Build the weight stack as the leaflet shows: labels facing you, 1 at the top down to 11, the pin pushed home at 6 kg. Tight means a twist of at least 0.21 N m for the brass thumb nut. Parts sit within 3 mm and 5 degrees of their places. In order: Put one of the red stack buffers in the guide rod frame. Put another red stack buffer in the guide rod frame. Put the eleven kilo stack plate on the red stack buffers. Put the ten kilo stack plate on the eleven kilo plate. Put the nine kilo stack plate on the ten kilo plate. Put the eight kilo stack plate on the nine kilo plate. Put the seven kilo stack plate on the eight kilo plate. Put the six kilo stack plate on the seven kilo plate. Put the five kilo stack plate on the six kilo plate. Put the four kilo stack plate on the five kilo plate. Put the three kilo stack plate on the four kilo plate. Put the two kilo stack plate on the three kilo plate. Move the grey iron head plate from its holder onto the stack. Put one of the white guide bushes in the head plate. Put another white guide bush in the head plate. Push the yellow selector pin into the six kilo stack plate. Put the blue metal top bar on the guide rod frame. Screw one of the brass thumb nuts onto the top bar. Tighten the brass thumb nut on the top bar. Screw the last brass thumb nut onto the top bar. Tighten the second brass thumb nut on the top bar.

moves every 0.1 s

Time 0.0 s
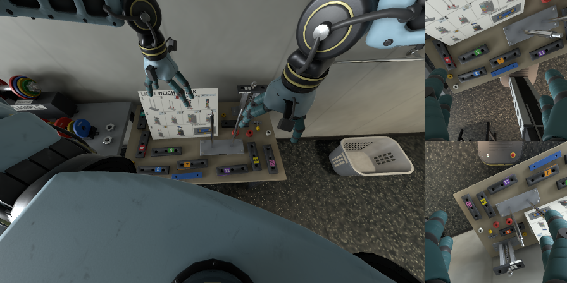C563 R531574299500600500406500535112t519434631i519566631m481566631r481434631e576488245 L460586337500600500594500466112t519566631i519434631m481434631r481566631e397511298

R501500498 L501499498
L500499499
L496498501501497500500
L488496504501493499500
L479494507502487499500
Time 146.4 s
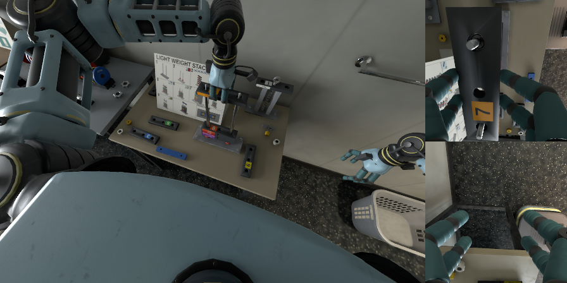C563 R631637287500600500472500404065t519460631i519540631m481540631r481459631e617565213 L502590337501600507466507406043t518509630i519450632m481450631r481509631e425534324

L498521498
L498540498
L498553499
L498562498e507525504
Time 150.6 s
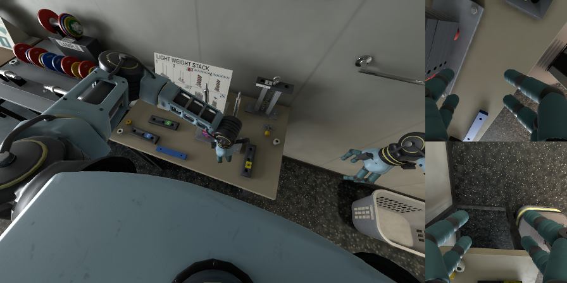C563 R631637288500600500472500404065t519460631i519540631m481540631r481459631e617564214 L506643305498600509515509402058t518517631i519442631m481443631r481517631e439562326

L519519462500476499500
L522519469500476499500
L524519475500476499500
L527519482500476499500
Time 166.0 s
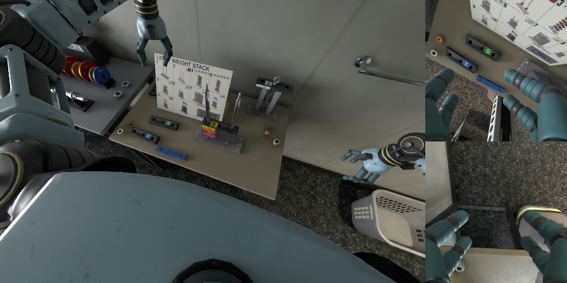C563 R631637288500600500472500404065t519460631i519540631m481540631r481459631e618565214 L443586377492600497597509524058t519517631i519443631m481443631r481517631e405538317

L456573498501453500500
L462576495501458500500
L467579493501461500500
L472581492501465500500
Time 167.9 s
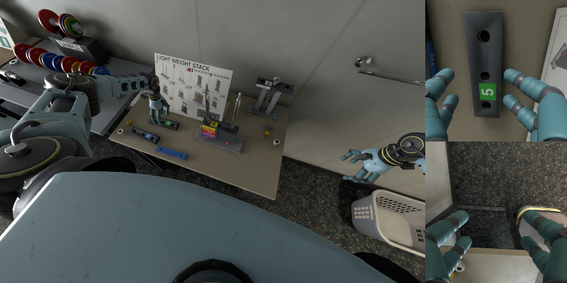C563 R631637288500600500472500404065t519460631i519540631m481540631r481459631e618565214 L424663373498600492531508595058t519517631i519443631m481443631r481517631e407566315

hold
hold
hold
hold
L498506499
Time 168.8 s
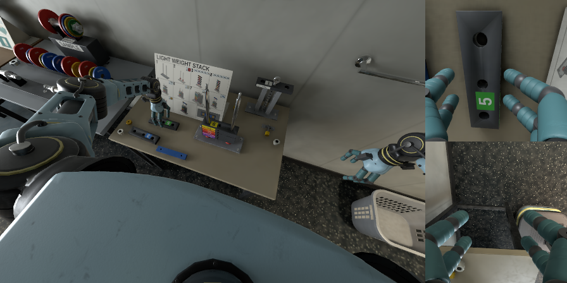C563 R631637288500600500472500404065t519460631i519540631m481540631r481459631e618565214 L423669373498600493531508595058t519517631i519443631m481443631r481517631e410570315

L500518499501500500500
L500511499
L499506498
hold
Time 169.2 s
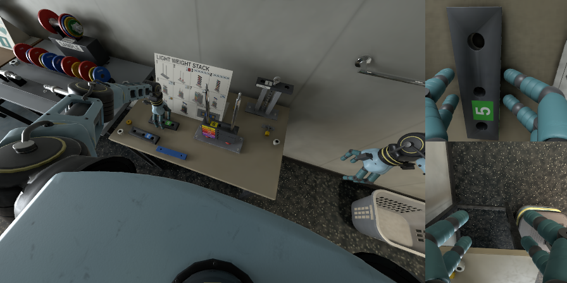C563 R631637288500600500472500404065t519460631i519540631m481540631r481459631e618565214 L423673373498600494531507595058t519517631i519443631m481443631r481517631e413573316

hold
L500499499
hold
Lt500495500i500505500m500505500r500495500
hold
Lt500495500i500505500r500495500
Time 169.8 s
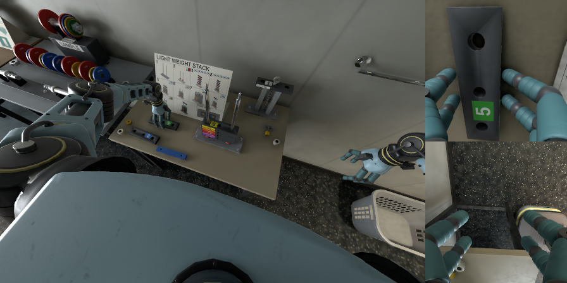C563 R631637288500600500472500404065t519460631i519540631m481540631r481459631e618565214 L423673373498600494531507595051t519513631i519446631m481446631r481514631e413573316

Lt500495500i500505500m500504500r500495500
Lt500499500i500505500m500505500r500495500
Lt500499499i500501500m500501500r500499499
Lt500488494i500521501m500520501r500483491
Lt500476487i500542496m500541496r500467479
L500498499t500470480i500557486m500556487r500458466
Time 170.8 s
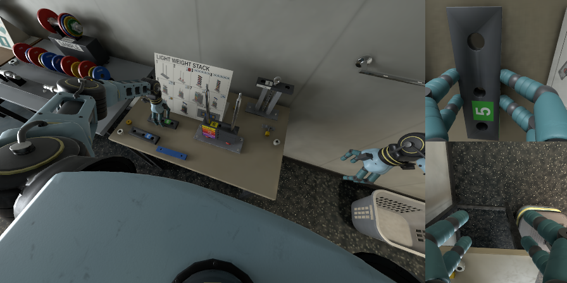C564 R631637287500600500472500404065t519460631i519540631m481540631r481459631e618564213 L423668373498600494533506594043t519509630i519450631m481450632r481510630e411570314

L501466498500514500500
L502467499500520500500
L504468500499523500500
L505470500499524500500
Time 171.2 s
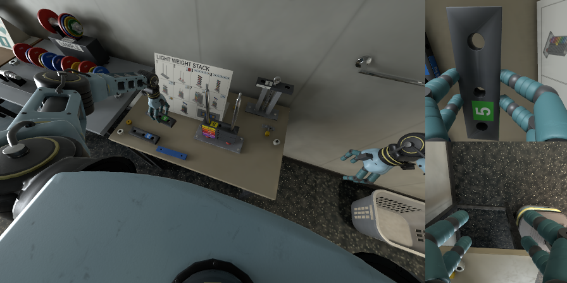C564 R631637287500600500472500404065t519460631i519540631m481540631r481459631e618564213 L424659374497600495553506585043t519509630i519450631m481450632r481510630e405564314

L507470499499525500500
L508468500499525500500
L511467500499525500500
L512466500500524500500
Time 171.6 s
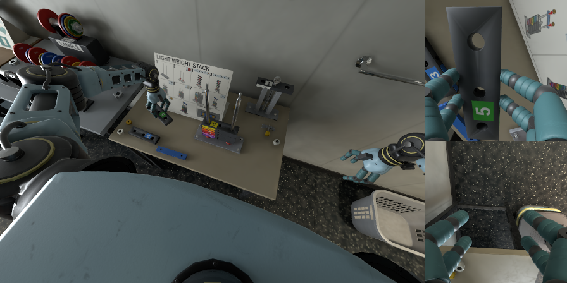C564 R631637287500600500472500404065t519460631i519540631m481540631r481459631e618564213 L426650374495600496575506566043t519509630i519450631m481450632r481510630e402560313

L514465500500524500500
L515463500500525501500
L517462500499525501500
L519461500499525500500e502486504
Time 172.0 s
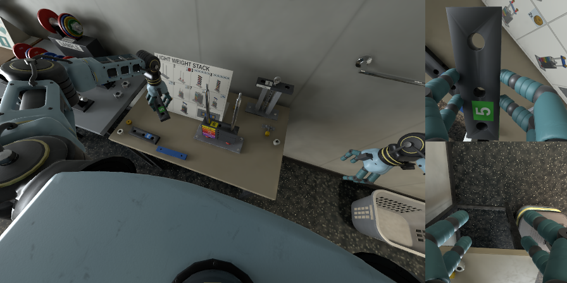C564 R631637287500600500472500404065t519460631i519540631m481540631r481459631e618564213 L431639375494600498590507543043t519509630i519450631m481450632r481510630e400556313

L520460499499524500500e503486505
L521459498499525500500e502486503
L523458498500525501500e503488503
L525458498500525501500e505488504
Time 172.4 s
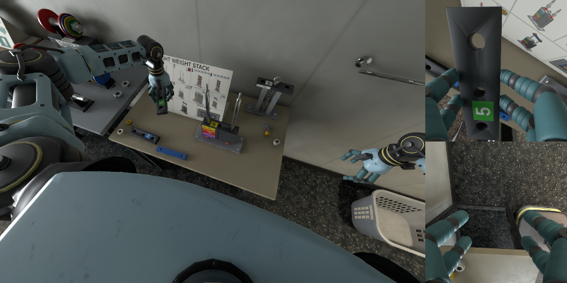C564 R631637287500600500472500404065t519460631i519540631m481540631r481459631e618565213 L438627375493600499599507515043t519509630i519450631m481450632r481510630e400552313

L527457497500524500500e507489506
L528456496500524500500e509487508
L530456495500525500500e509487507
L531455494500525501500t500473483m500553487e512486508
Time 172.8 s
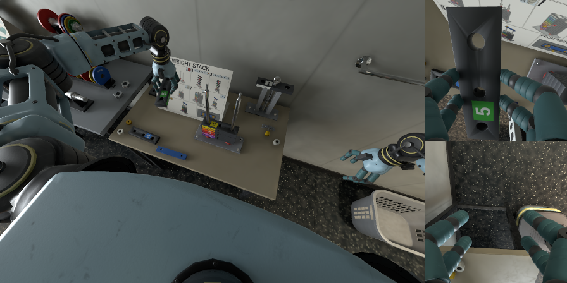C564 R631637287500600500472500404065t519460631i519540631m481540631r481459631e618564213 L448613374494600501599506487043t519509630i519450631m481450632r481510630e402548314

L532456493500525501500e514486509
L533455492500525501500
L534456490500525500500
L535456488500525500500
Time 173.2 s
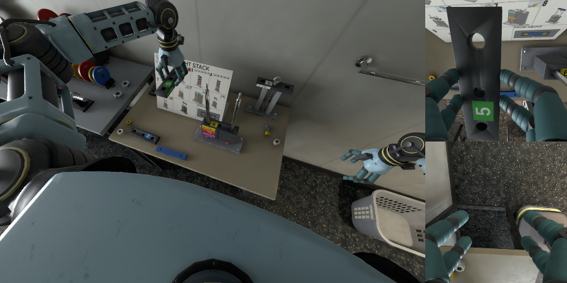C564 R631637287500600500472500404065t519460631i519540631m481540631r481459631e618564213 L458600372494600503591507459043t519509630i519450631m481450632r481510630e405543317

L536457486500524500500
L537458485500524501500
L537460483500524501500
L537461481500525501500
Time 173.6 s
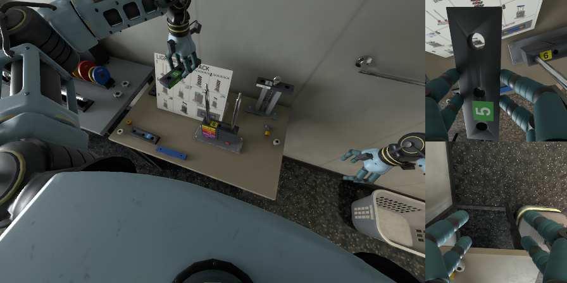C564 R631637287500600500472500404065t519460631i519540631m481540631r481459631e618564213 L471587367495600504576507436043t519509630i519450631m481450632r481510630e411539319

L536464479500525500500
L535465477500525500500t500473484i500554487r500461469
L534469475500525500500
L533471474500525500500
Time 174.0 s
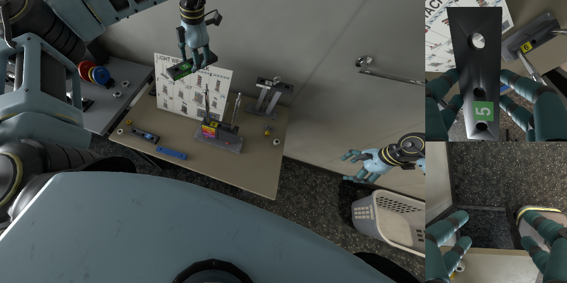C564 R631637287500600500472500404065t519460631i519540631m481540631r481459631e618564213 L482577360497600505555506416043t519510630i519450631m481451632r481510630e417535321

L532475473500525501500
L530478472501525500500
L528482471501524500500e517490503
L525485470501524500500e515491502
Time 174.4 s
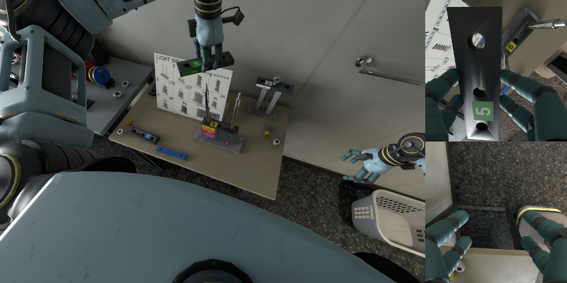C564 R631637287500600500472500404065t519460631i519540631m481540631r481459631e617564213 L493571352498600506529507404043t519510630i519450631m481451632r481510630e422532323

L523490470500525500500e514493502
L520495471500525500500e512497502
L517499473500525500500e510499502
L514503475501524500500e508501502
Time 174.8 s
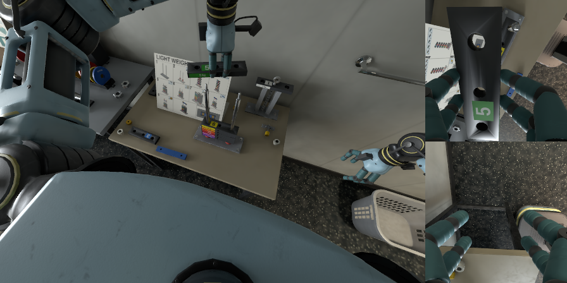C563 R631637287500600500472500404065t519460631i519540631m481540631r481459631e617564213 L500570343500600506500506400043t519510630i519450631m481451632r481510630e426531323

L511508478501524500500e505503502
L508512481501524500500
L505514486500522500500
L502514491500519500500
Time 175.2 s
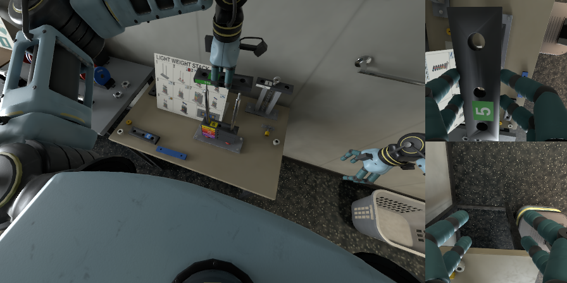C563 R631637287500600500472500404065t519460631i519540631m481540631r481459631e617564214 L503575337501600507474507404043t519510630i519450631m481451632r481510630e427532324

L500514495500512500500
L499513497501507500500
L498509498
hold
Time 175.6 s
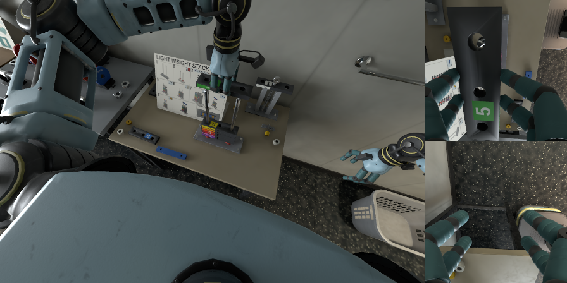C563 R631637287500600500472500404065t519460631i519540631m481540631r481459631e617564213 L503581337502600506466507406043t519510630i519450631m481451632r481510630e426535324

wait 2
L499496499
hold
L498498500
L496500502t500474484i500553486m500552487r500461470
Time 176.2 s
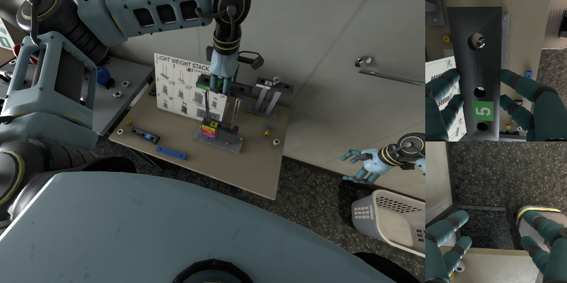C563 R631637287500600500472500404065t519460631i519540631m481540631r481459631e617564214 L503581337502600506466507406043t519510630i519450631m481451632r481510630e426535324

L495505502
L496510502501500499500
L497513500
L499513499
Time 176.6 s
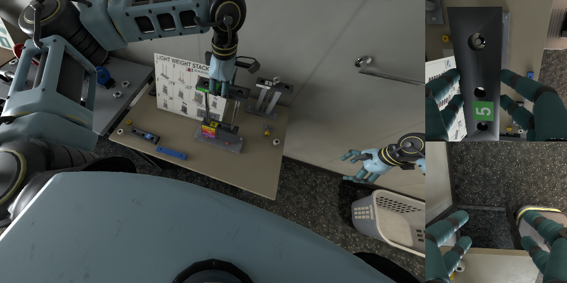C563 R631637287500600500472500404065t519460631i519540631m481540631r481459631e617564213 L502585338502600506466507406043t519510630i519451631m481451631r481510631e425537324

L499511498
L499509498
L498505498
hold
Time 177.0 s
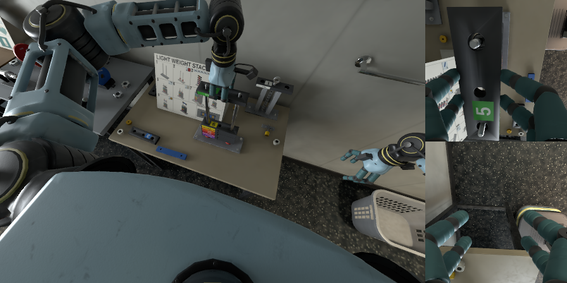C563 R631637287500600500472500404065t519460631i519540631m481540631r481459631e617564214 L502589338502600506466507406043t519510630i519451631m481451631r481510631e425539325

L499498499
L499497499
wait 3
Lt500474485i500552487
L498496498
hold
L497496498
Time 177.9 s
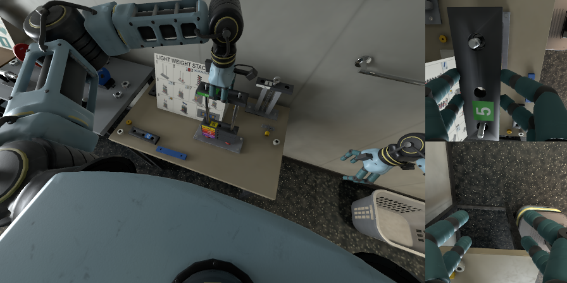C563 R631637287500600500472500404065t519460631i519540631m481540631r481459631e617564213 L502590338502600506466507406043t519510630i519451631m481451631r481510631e425539325

L498496498
hold
hold
L499506498
L499517498
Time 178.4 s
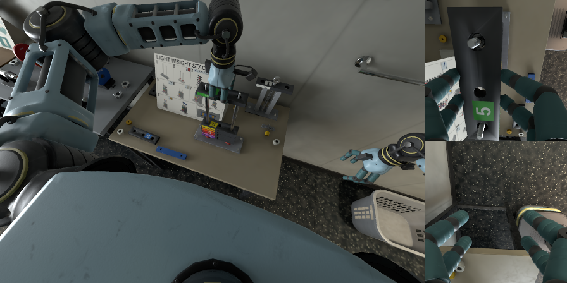C563 R631637287500600500472500404065t519460631i519540631m481540631r481459631e617564214 L502591338502600507466507406043t519510630i519451631m481451631r481510631e424540325

L498534498
L498546498
L498554499
L498558498e505521501
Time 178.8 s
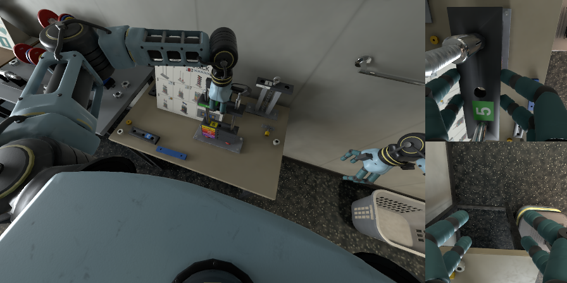C563 R631637287500600500472500404065t519460631i519540631m481540631r481459631e617564213 L502607338502600506466507406043t519510631i519451631m481451631r481510631e425546325

L499559498
L498559498
L498557498
L498552498
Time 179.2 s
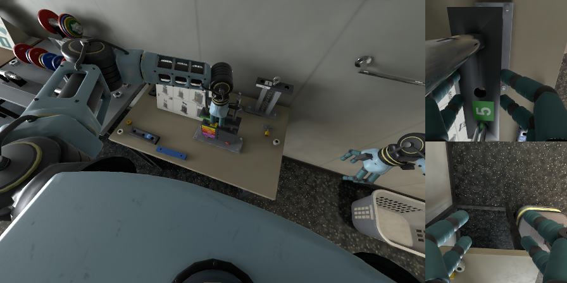C563 R631637287500600500472500404065t519460631i519540631m481540631r481459631e617564213 L502627338502600506466507406043t519510631i519451631m481451631r481510631e426553325

L499541498
L499529499
L499518499
L499512500
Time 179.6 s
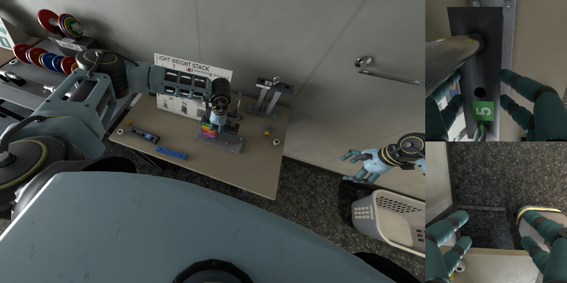C564 R631637287500600500472500404065t519460631i519540631m481540631r481459631e617564213 L502638338502600506466507406043t519510631i519451631m481451631r481510631e428559324

L499506500
hold
Lt500474486i500551487m500551488r500461471
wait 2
Lt500505499i500493500m500493500r500495496
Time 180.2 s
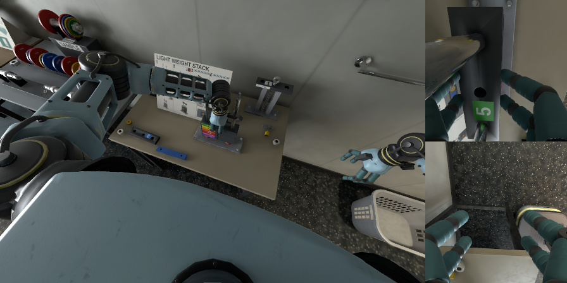C563 R631637287500600500472500404065t519460631i519540631m481540631r481459631e617565214 L502639338502600506466507406043t519510631i519451631m481451631r481510631e429560325

Lt500514499i500492500m500492500r500508499
Lt500514498i500492500m500491500
Lt500512499i500492499m500491499r500507498
L499502499500500500500t500499500i500496499m500496499r500505500
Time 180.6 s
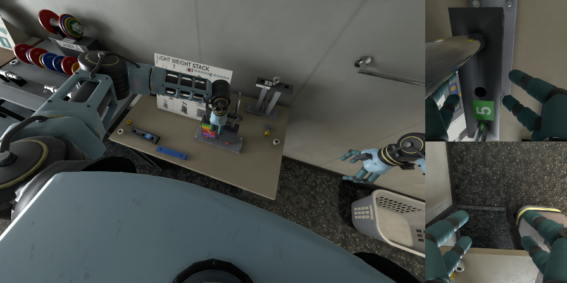C563 R631637288500600500472500404065t519460631i519540631m481540631r481459631e617565214 L502639338503600507466508406064t519523629i519443631m481443632r481517630e429560325

Lt500494502i500499500m500499500r500501501
Lt500493502m500502500r500499502
hold
Li500501500
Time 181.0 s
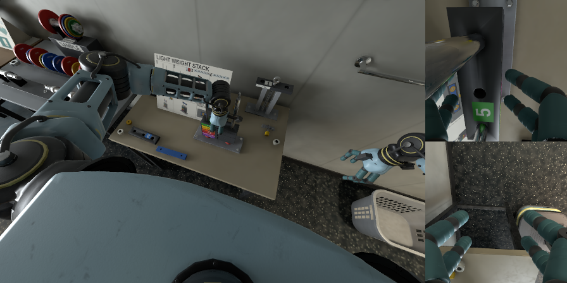C563 R631637288500600500472500404065t519460631i519540631m481540631r481459631e617565214 L502640338502600507466507406059t519517631i519442631m481442631r481517631e429560325

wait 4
L499500500
hold
hold
hold
L498490499t500514500i500521500m500521500r500517500
L498479497t500519500r500519500
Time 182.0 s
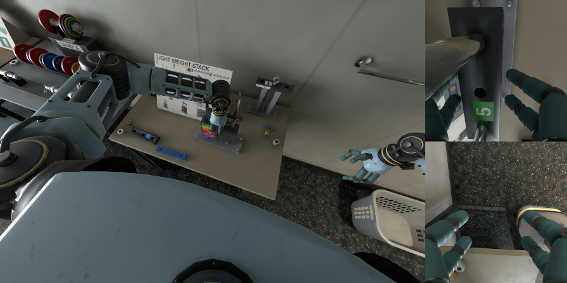C563 R631637288500600500472500404065t519460631i519540631m481540631r481459631e617565214 L502638338502600507466507406057t519523631i519450632m481450632r481523631e429560325

L497467496500499500500
L497458493500497500500i500512499m500512499
L497448493499494500500i500504500m500505500
L497440493499492501500m500502500
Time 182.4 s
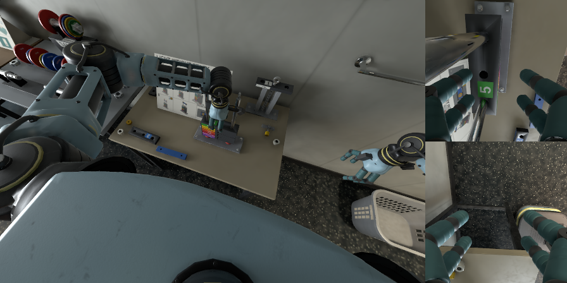C563 R631637288500600500472500404065t519460631i519540631m481540631r481459631e617565214 L502624337503600507470507405055t519536631i519464631m481464631r481536631e426555325

L498435492499491501500
L499432492499490501500m500499500
L499431492499489501500e499469500
L500431493499488501500
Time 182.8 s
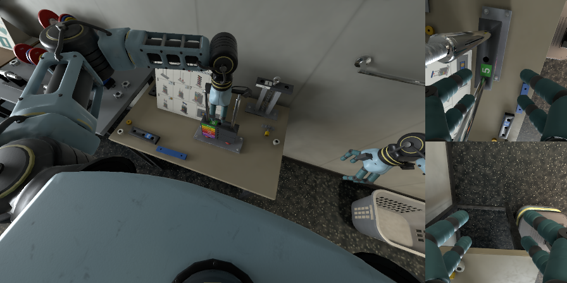C563 R631637288500600500472500404065t519460631i519540631m481540631r481459631e617565214 L501602334501600506481506402056t519536631i519464631m481464631r481536631e424546325

L500431494499487501500
L501430494499486501500
L501430496498485501500
L500430497498483501500
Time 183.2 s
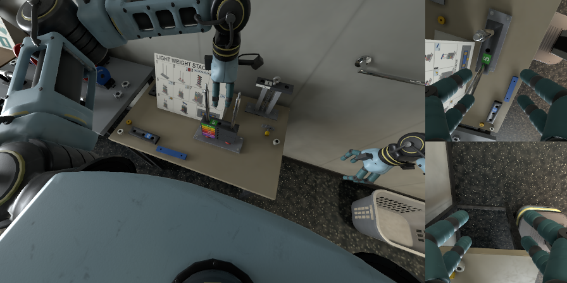C563 R631637288500600500472500404065t519460631i519540631m481540631r481459631e617565214 L502579333499600505496505400056t519536631i519464631m481464631r481536631e426536325

L499431499498481501500e511468495
L497433501498479500500e509460491
L493440505498478500500e504456487
L489448507498478500500e501461486
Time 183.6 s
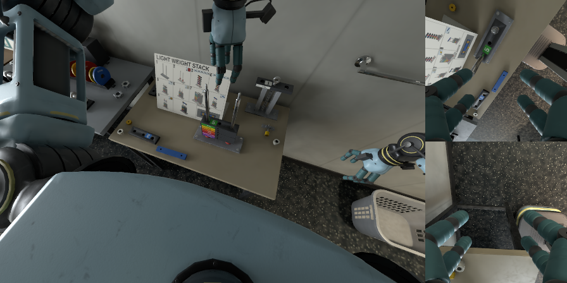C563 R631637288500600500472500404065t519460631i519540631m481540631r481459631e617565214 L501558334498600503520503402056t519536631i519464631m481464631r481536631e428524322

L487462508499481500500e498470487
L487474508499485500500e497479489
L490486505e498487493
hold
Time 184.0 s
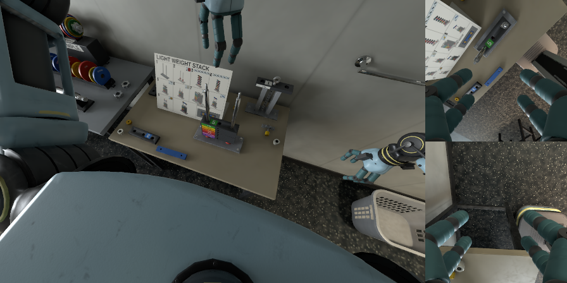C563 R631637288500600500472500404065t519460631i519540631m481540631r481459631e617565214 L498550336498600501535502406056t519536631i519464631m481464631r481536631e427515318

hold
hold
hold
B501502499
B503509495
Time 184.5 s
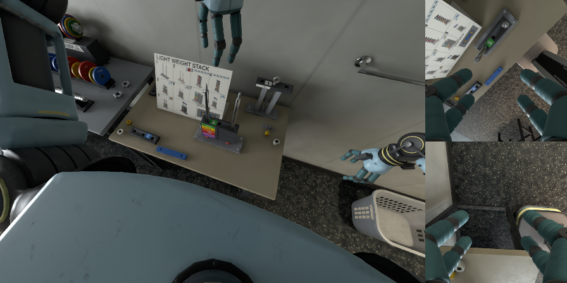C563 R631637288500600500472500404065t519460631i519540631m481540631r481459631e617565214 L498549336498600501536502407056t519536631i519464631m481464631r481536631e427515318

L498500500 B507520490
L496500502500499500500 B511531485
L494501503 B515541481
B518549477
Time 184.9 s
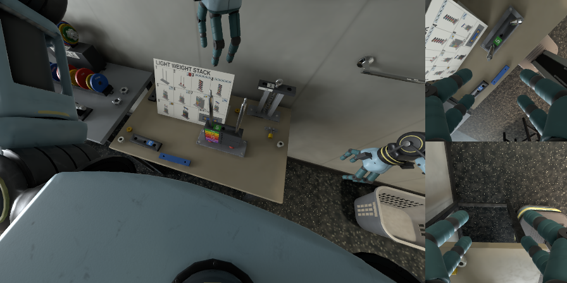C563 R630637288500600500472500404065t519460631i519540631m481540631r481459631e619565214 L497549337497600501536502407056t519536631i519464631m481464631r481536631e427515317

B521555473
B523560471
B524563469
B525565469
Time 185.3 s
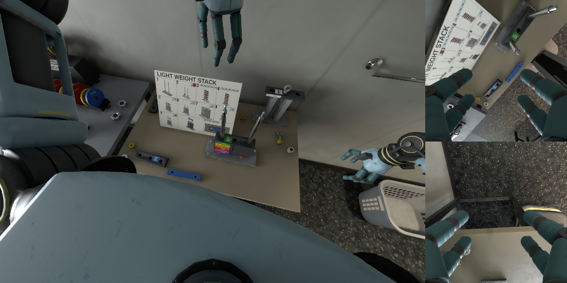C563 R631637288500600500472500404065t519460631i519540631m481540631r481459631e620565214 L498550337497600501536502407056t519536631i519464631m481464631r481536631e429515315

B525564469
B524562470
B522557472
B519551475
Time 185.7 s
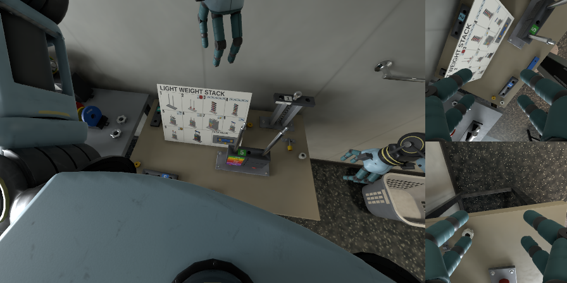C564 R632637287500600500472500404065t519460631i519540631m481540631r481459631e621565213 L498550336498600501536502407056t519536631i519464631m481464631r481536631e429515315

B516544478
B513536482
B509526488
B505515493
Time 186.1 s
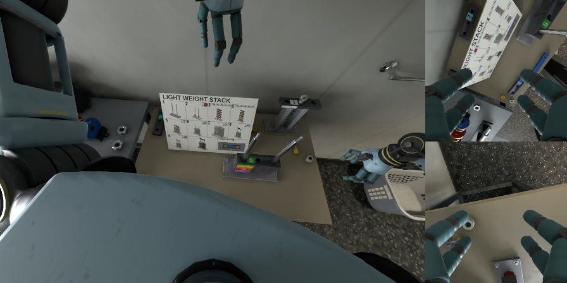C564 R632637287500600500472500404065t519460631i519540631m481540631r481459631e619564213 L498550336498600501536502407056t519536631i519464631m481464631r481536631e429515317

hold
hold
hold
hold
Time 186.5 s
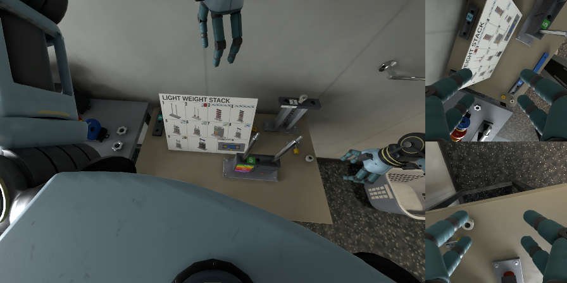C563 R631637288500600500472500404065t519460631i519540631m481540631r481459631e617564214 L498549336497600501536502407056t519536631i519464631m481464631r481536631e426515319

hold
hold
hold
hold
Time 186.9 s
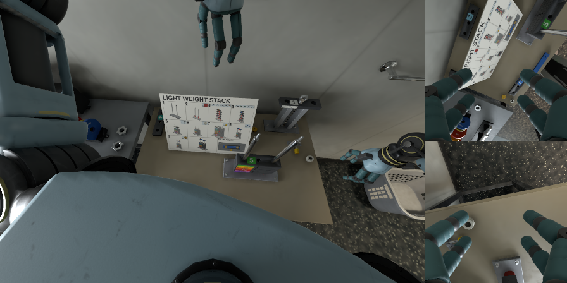C563 R631637288500600500472500404065t519460631i519540631m481540631r481459631e618565214 L498550336497600501536502407056t519536631i519464631m481464631r481536631e427515318

hold
L494497502500496500500
L486495507499492500500
L474495513499485499500
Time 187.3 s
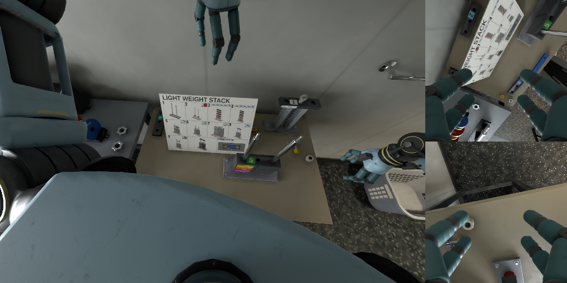C563 R631637288500600500472500404065t519460631i519540631m481540631r481459631e617565214 L495549338497600500541501409056t519536631i519464631m481464631r481536631e426515318

L463499518499480499500
L452507522499477499500
L445516525499477499500
L441525526499478499500
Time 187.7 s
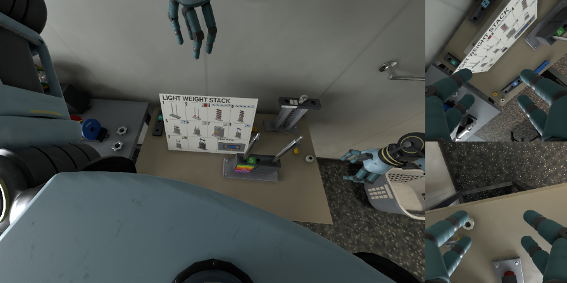C563 R631637288500600500472500404065t519460631i519540631m481540631r481459631e617565214 L481551345499600498563499422056t519536631i519464631m481464631r481536631e416518316

L441531525499480499500e459521488
L442536523499481500500
L443539521499483500500
L445542519500484499500
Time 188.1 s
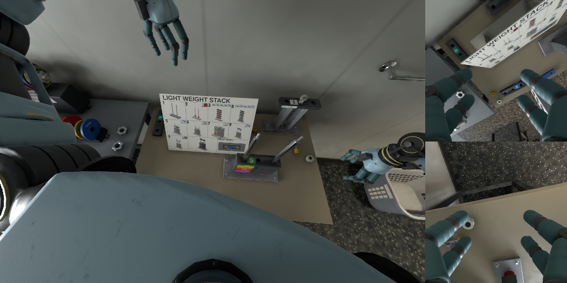C563 R631637288500600500472500404065t519460631i519540631m481540631r481459631e618565214 L462563353501600497578497437056t519536631i519464631m481464631r481536631e403526312

L447545519500485499500
L449548518500486499500
L450550517500487500500
L452552515500487500500
